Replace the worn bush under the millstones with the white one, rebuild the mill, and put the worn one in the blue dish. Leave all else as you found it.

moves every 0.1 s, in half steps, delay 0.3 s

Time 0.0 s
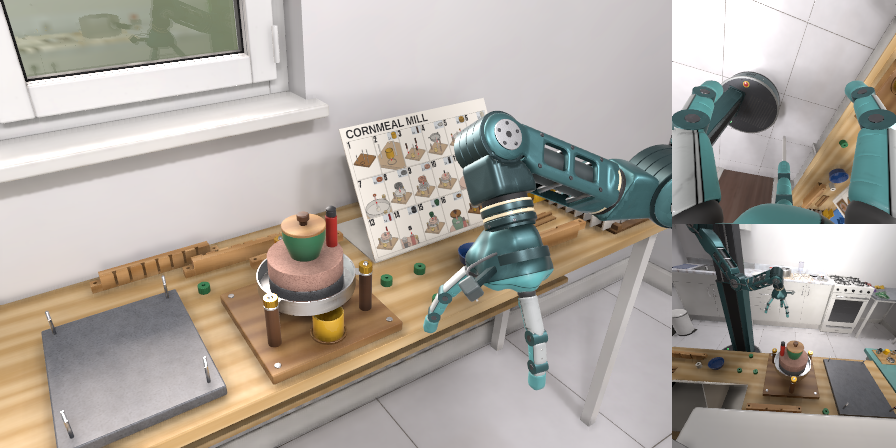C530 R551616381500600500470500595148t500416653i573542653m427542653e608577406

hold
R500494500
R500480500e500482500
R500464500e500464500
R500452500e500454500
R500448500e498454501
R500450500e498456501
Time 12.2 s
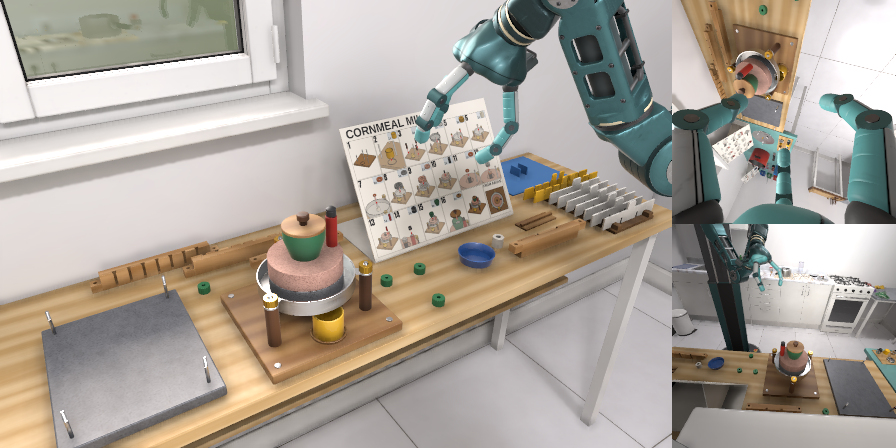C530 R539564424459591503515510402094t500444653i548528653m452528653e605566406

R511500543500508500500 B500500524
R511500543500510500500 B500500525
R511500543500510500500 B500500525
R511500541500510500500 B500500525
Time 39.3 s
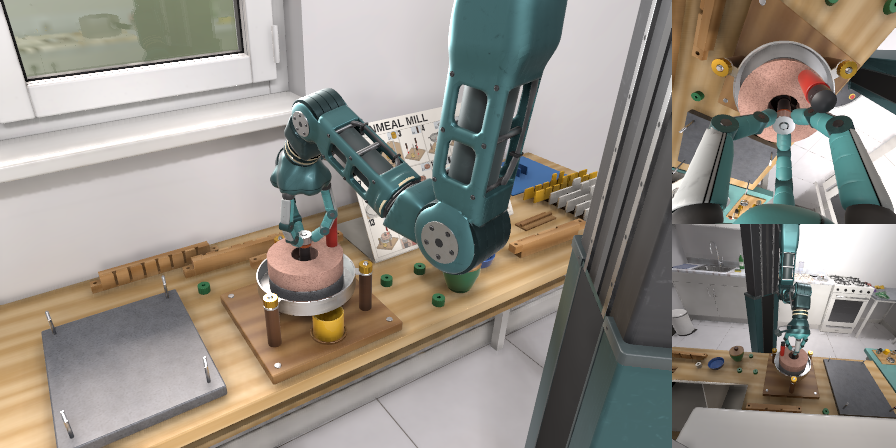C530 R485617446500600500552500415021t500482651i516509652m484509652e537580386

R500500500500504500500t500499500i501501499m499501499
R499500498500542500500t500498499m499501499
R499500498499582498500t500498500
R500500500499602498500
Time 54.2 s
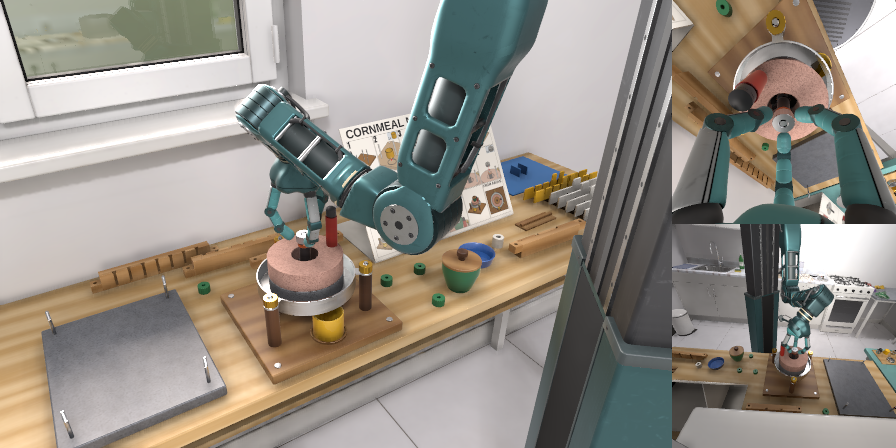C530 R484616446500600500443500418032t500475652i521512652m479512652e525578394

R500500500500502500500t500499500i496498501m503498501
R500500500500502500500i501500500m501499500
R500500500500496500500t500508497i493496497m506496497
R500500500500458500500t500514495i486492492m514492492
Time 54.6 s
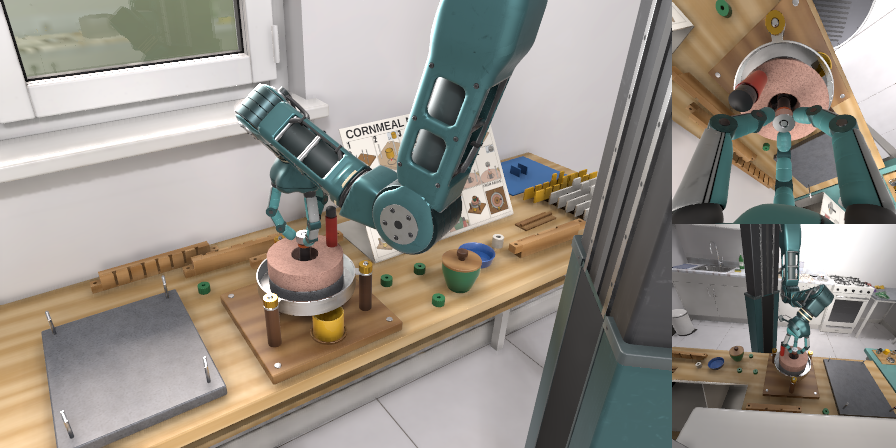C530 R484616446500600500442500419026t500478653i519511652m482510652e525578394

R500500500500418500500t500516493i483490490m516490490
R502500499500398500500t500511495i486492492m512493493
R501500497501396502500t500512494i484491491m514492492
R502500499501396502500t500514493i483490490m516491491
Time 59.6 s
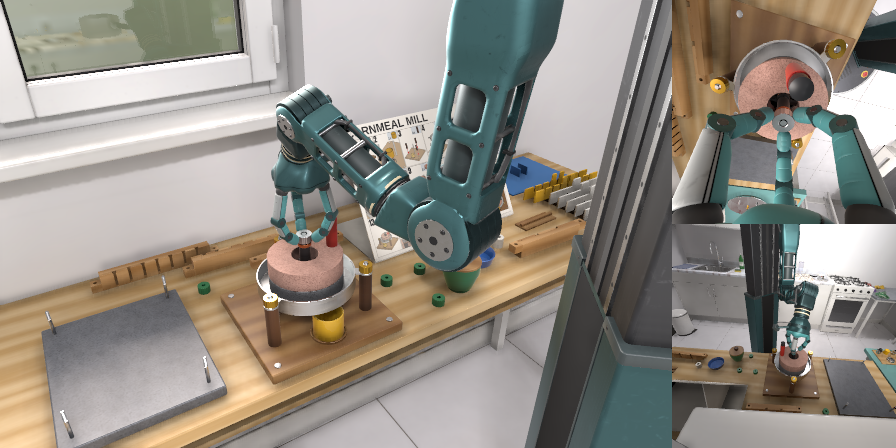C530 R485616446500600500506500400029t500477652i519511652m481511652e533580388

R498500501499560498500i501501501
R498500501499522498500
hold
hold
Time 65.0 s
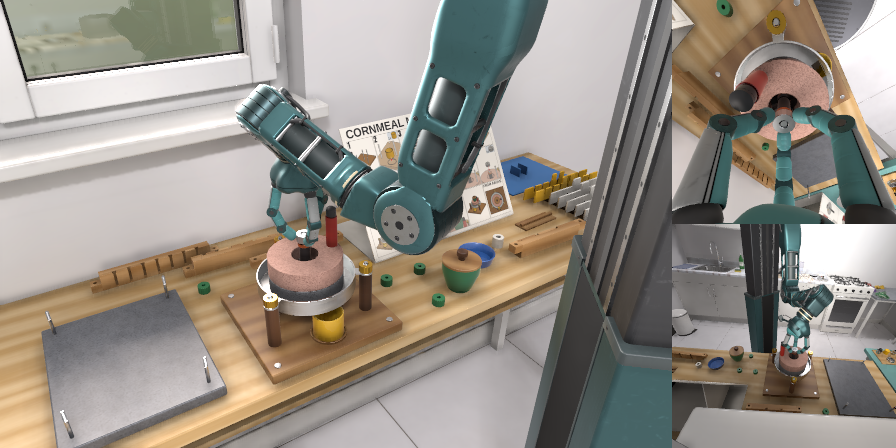C530 R484616446500600500446500416024t500479652i518510652m483510652e525578394

R499498498501396502500t500514493i483490490m516491491
R500500500501404502500t500515493i481489489m518490490
R500498500501440502500
R500498500501478502500i481488489
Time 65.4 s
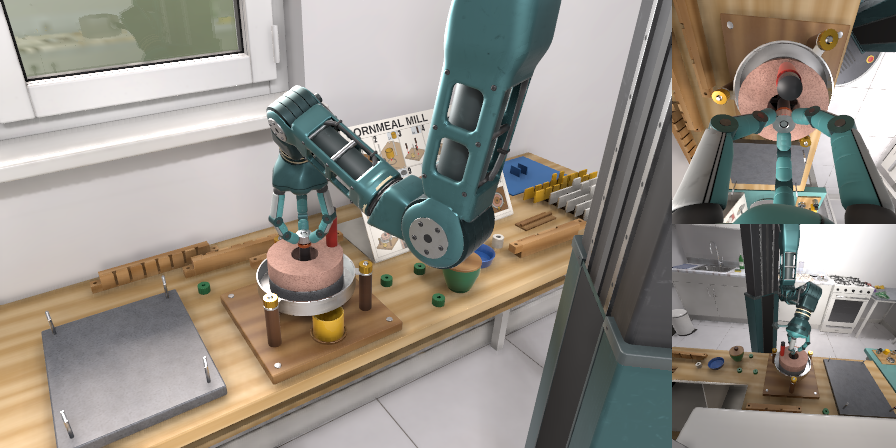C530 R485616446501600499527499404022t500481652i517510652m484509652e535580387

Rt500515493
Rt500510496i487492494m512493494
R500498500500500500500t500508497i490494495m509495496
Rt500503499i496498499m503498499
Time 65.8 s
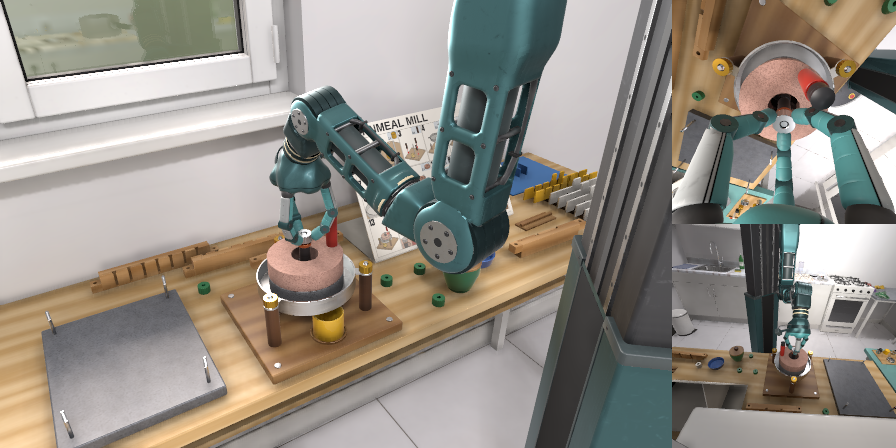C530 R485616446500600500552500414022t500481652i517510652m483510652e537580386

R500500500500498500500t500500499i500500499m500500499
Rt500499500i501500500m499500500
R500500500500504500500t500498499i501501499m499501499
R500500500499542498500t500498500i502501500m498501500
R499500498499582498500
R499500498500600500500
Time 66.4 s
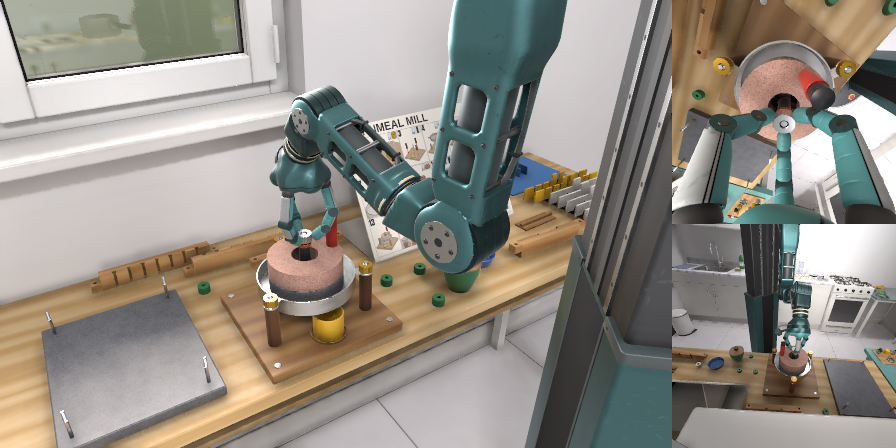C530 R485616446500600500552500415026t500479652i518511652m482510652e537580386

R500500500500602500500t500499500
R498500501500604500500
R498500501499598498500t500499500i501501500m499501500
R498498501499560498500
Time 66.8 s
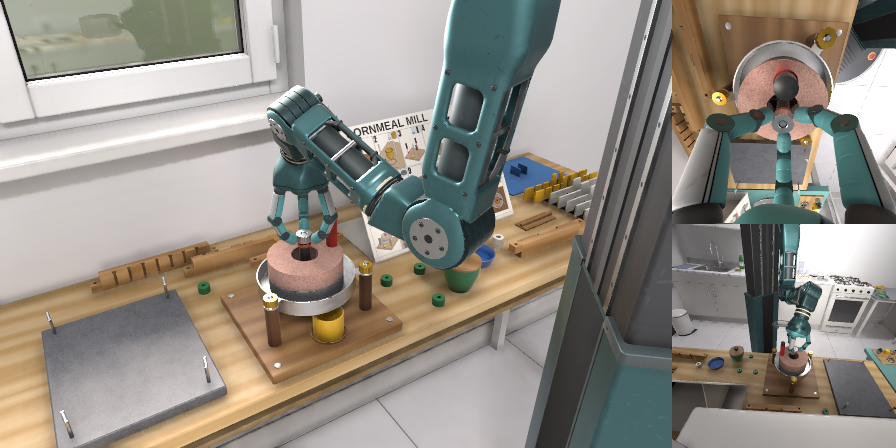C530 R485616446500600500486500401029t500477652i520512652m480511652e531580390

R498498501499520498500
R500500500t500499500
R502500499500500500500
Rm499501500
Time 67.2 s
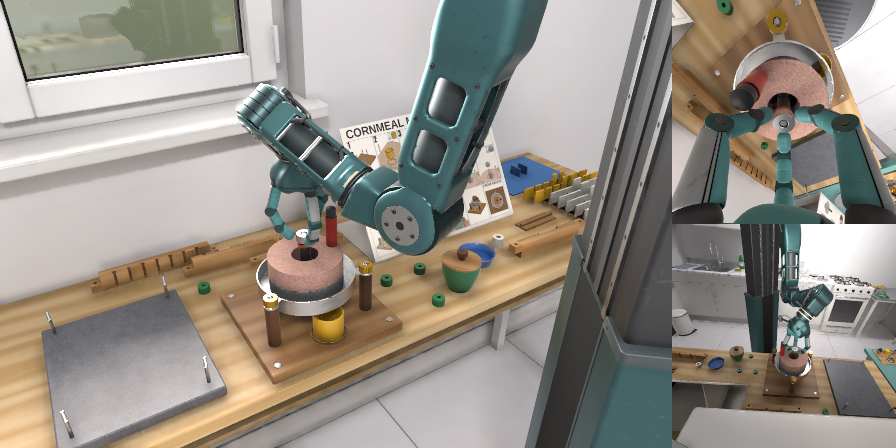C530 R484616446500600500443500418031t500476652i521512652m480512652e525578394

Rt500502501i498499501m501499501
Rt500504501i497498501m503498501
R500500500500502500500t500504500i496498500
R500500500t500506500i495497500m505497500
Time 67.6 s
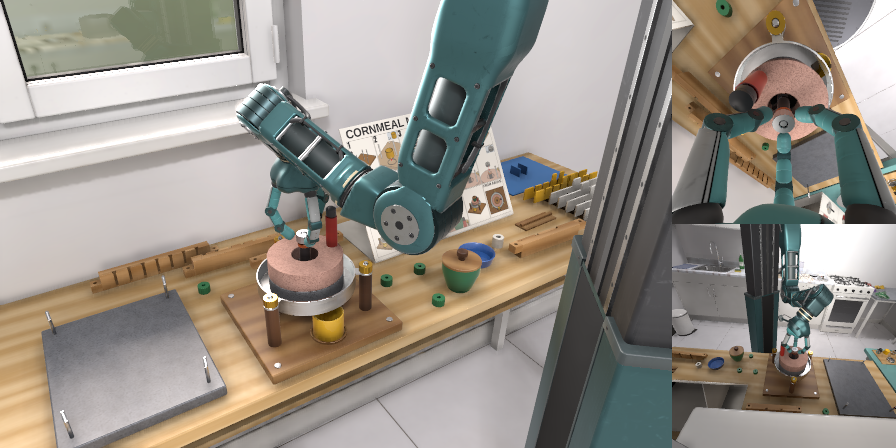C530 R485616446500600500443500418032t500475652i521512652m479512652e525578394

R500500500500502500500t500504500i495497500m505497500
R500500500500502500500t500501499i498499499m502499499
R500500500500496500500t500507496i491495495m509495495
R500502500500458500500t500513493i484491490m517490490
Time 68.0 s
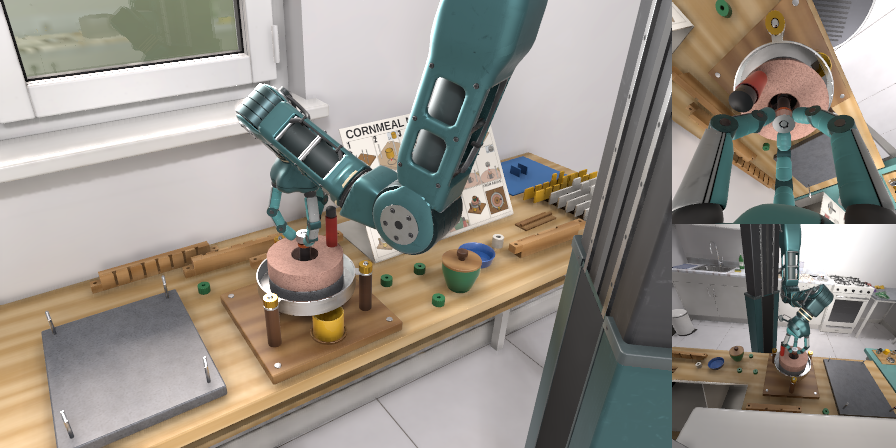C530 R485616446500600500442500419025t500480653i518510653m482510653e525578394

R500500500500418500500t500517492i479488487m521488487
R500498500500398500500
R500498500501396502500
R500500500501396502500
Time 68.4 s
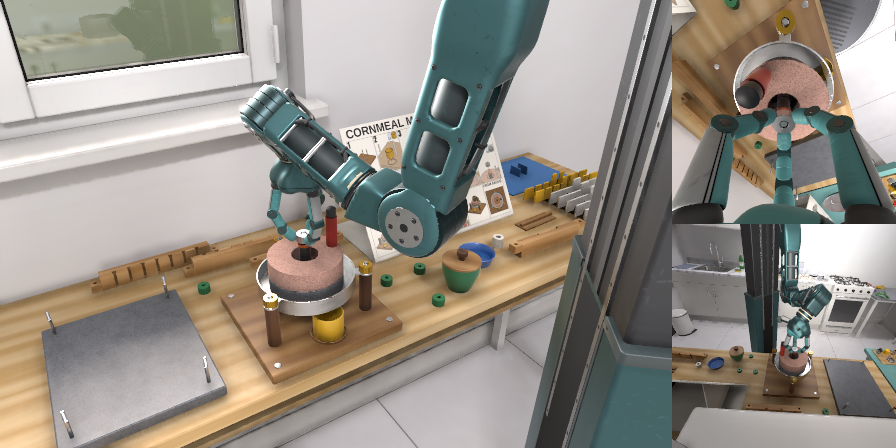C530 R484616446500600499460500408022t500481652i517510652m484509652e526579393

R500498500501402502500
R500498500501440502500
R500498500501478502500
hold
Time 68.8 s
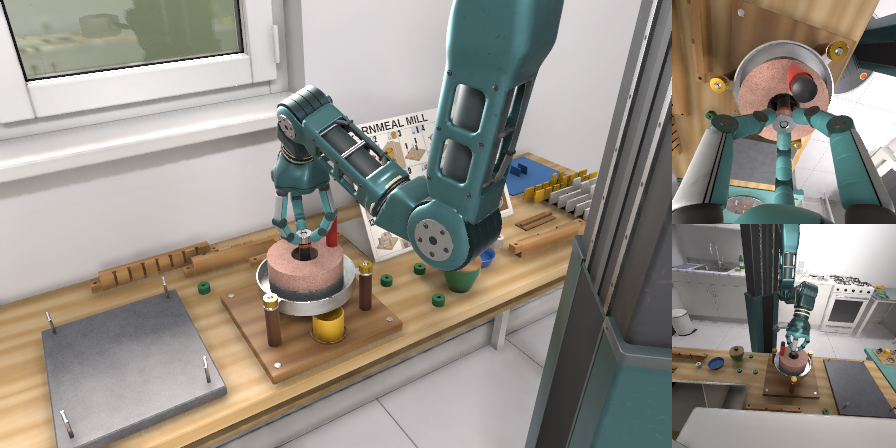C530 R485616446500600499536499407021t500481652i516509652m484509652e535580387

hold
hold
hold
hold
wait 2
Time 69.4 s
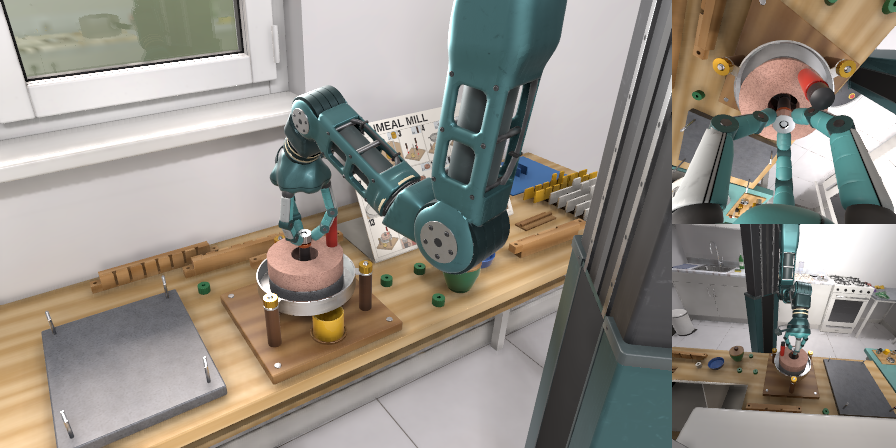C530 R485616446500600500552500414021t500481652i516509652m484509652e537580386

Rt500508497i490494495m510494495
R500496500500498500500t500500499i499500500m501500500
Rt500499500i501500500m499500500
R500498500500504500500t500499500i501501500m499501500
R499500498499542498500t500498500i501501499m499501499
R499500498499582498500t500497499i502501499m498501499
R500500500500600500500t500497500
R500500500500602500500t500498500
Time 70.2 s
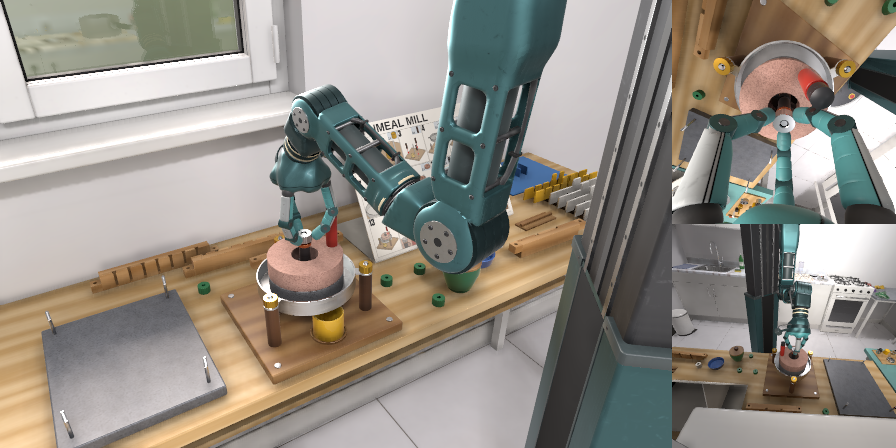C530 R485616446500600500551500414026t500479652i518511653m482510653e537580386

R500500500499604498500t500499500i501501500m498501500
R498500501499598498500
R498500501501560497500
R500500500499522498500
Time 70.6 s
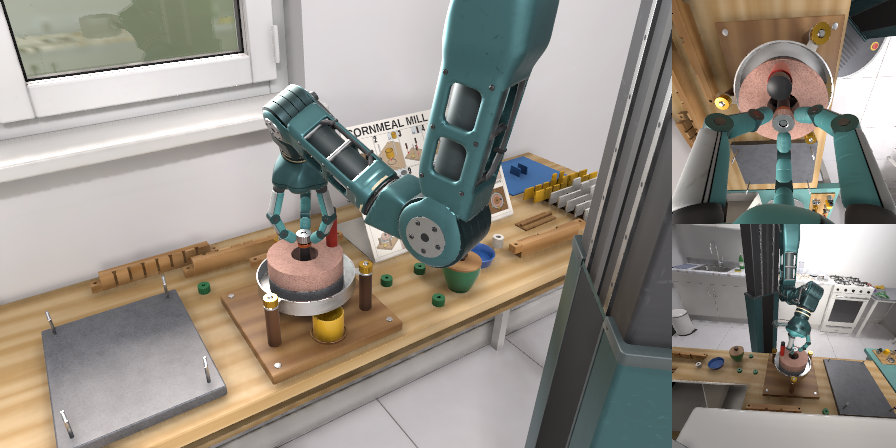C530 R485616446499600500477499403030t500476652i520512652m480511652e529579391

Rt500500501m499500501
R502500499500500500500
hold
Rt500503500i499499501m502499500
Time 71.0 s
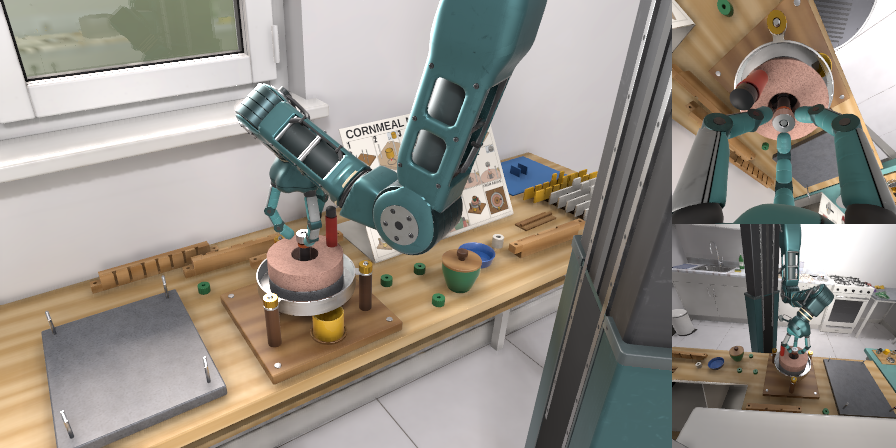C530 R484616446500600500443500418032t500475652i521512652m479512652e525578394

Rt500506500i497498501m505497500
hold
R500500500500502500500t500506500i495497500m505497500
Rt500500499i495497499m501499499
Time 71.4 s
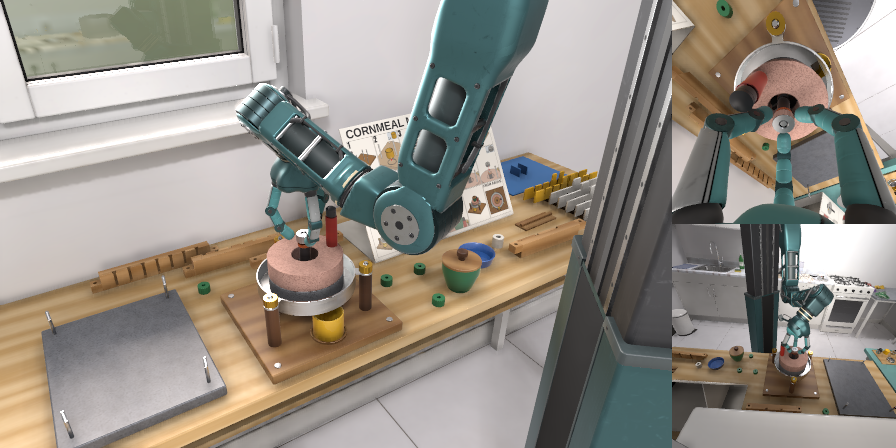C530 R485616446500600500443500418032t500476653i521512652m479512653e525578394

R499500498500502500500t500503499i497499499m503498499
R499500498500496500500t500509496i491495495m510494495
R500500500500458500500t500515493i484491491m517490491
R500500500498418501500t500514494i485492492m516491492
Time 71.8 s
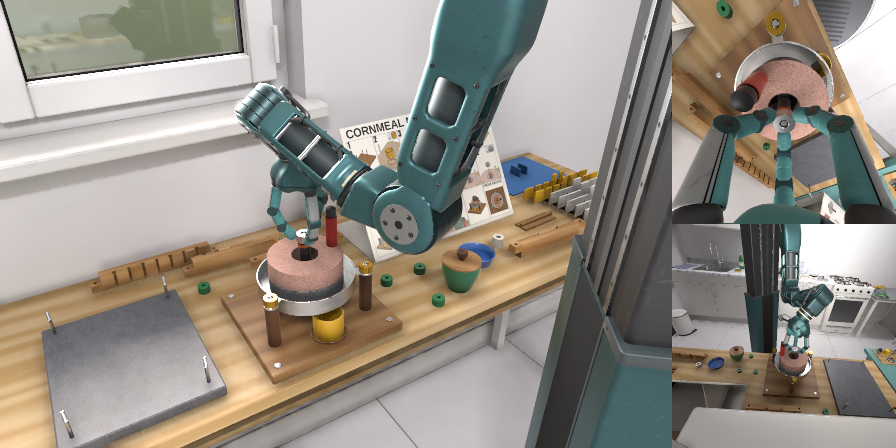C530 R485616446500600500442500419025t500480653i518510653m482510653e525578394

R499498498500400500500t500514494i485491492m516491492
R499498498501396502500t500515493i483490490m517490490
R499500498501394502500t500517492i481489489m519489489
R500500500501402502500t500518491i480488488m520488488
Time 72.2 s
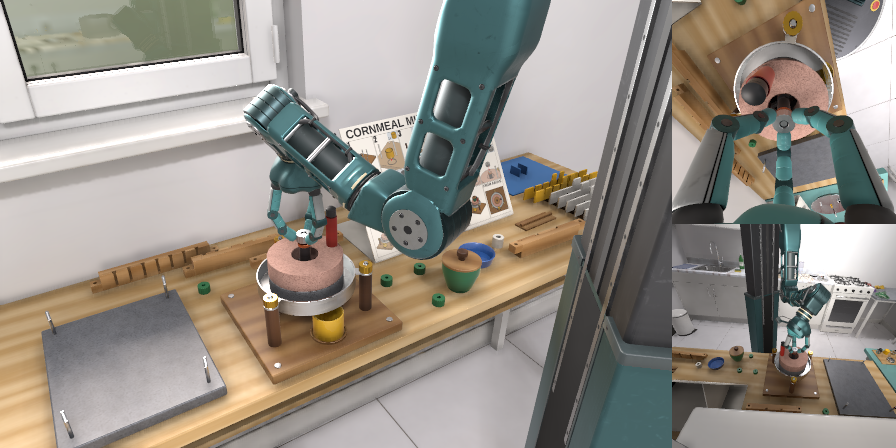C530 R485616446500600499469499405022t500481652i517510652m483510652e529579391

R500498500501440502500
R500498500501478502500m520488488
hold
hold
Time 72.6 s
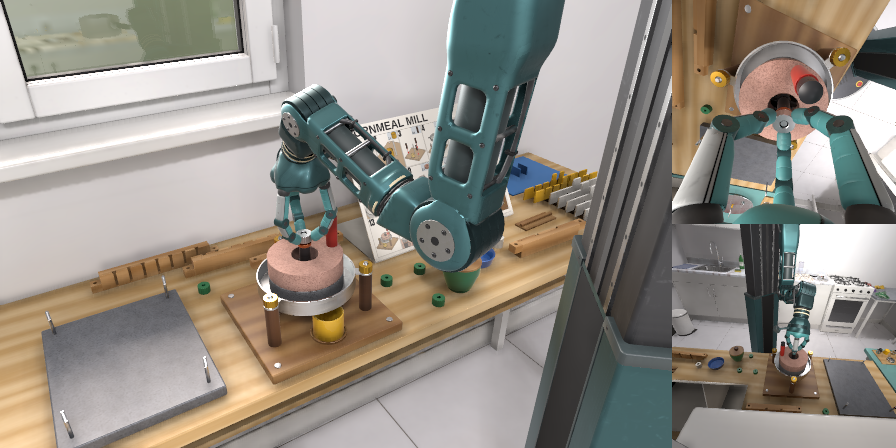C530 R485616446501600500543499410021t500481652i516509652m484509652e536580387

R499498498500500500500t500513494i485491492m515491492
R499498498500498500500t500504499i495497498m505497498
Rt500499500i501500500m499500500
R500498500500506500500t500499500m499501500
R499500498500542500500t500498499i501501499m499501499
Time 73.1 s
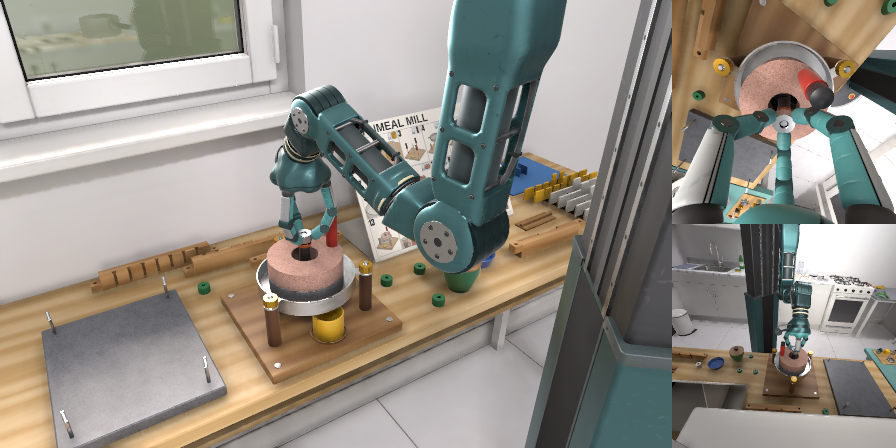C530 R485616446500600500552500415021t500481652i516510652m484509652e537580386

R499500498500580500500t500498499i502501499m498501499
R500500500500600500500t500497500i503502500m497502500
R500500500499604498500
R498500501499604498500t500499500
